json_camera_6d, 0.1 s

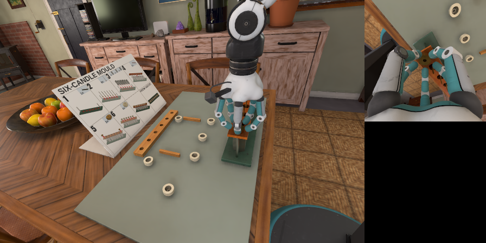R 157 6 497, 12 82 56, 35 -56 75, 36, tips 0 -26 147, 25 -8 146, 15 21 146, -16 21 146, -24 -8 147. Base. Camera 455, -12 -82 -56
{"arm": {"position": [0.157, 0.006, 0.497], "rotation": [-0.930, -0.104, 0.354, 0.348, -0.562, 0.750], "gripper": 0.036, "thumb": [0.000, -0.026, 0.147], "index": [0.025, -0.008, 0.146], "middle": [0.015, 0.021, 0.146], "ring": [-0.016, 0.021, 0.146], "little": [-0.024, -0.008, 0.147]}, "base": [0.000, 0.000, 0.000]}

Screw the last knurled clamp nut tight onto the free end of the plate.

{"arm": {"position": [0.157, 0.006, 0.496], "rotation": [-0.988, 0.154, -0.010, -0.094, -0.551, 0.829], "gripper": 0.036, "thumb": [0.000, -0.026, 0.147], "index": [0.025, -0.008, 0.146], "middle": [0.015, 0.020, 0.146], "ring": [-0.016, 0.021, 0.146], "little": [-0.025, -0.009, 0.147]}, "base": [0.000, 0.000, 0.000]}
